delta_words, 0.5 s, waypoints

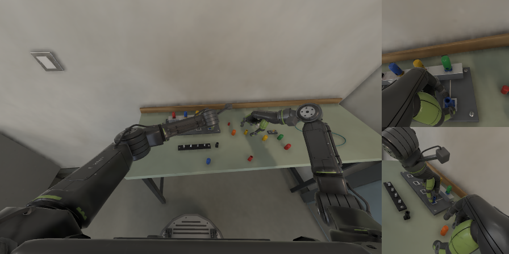R 267 459 390, -38 92 -6, -59 -19 79, 27, tips 15 18 124, 15 77 125, 6 44 74, -10 40 66, -21 39 60. L 111 542 487, 34 93 11, 42 -5 -90, 7, tips 16 -31 125, 16 -63 126, 6 -44 66, -10 -42 59, -21 -41 54. Base. Camera 578, 0 75 66, 100 0 0

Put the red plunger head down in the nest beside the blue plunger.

R right 32 down 31 near 77 tipnear 7 cw 16 tipright 6 open 1t500500500i500500500m500500500r500500499l500500500 L left 25 up 34 near 6 tipaway 1 cw 3 tipleft 1 open 15t499510499i499490499m500501507r500501506l500500503 B500500500
